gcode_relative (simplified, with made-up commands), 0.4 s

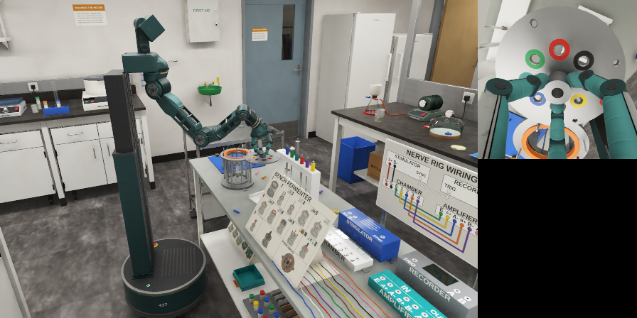R 593 -199 235, 14 -6 -99, -96 -24 -12, 25, tips 0 -21 151, 19 11 151, -18 11 152. Base. Camera 252 -1790 875, 12 92 -38, 99 -14 -2

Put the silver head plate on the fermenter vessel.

G91 G1 X-35.5 Y69.4 Z38.1 A0.3 B0.5 C-2.6 S21.5
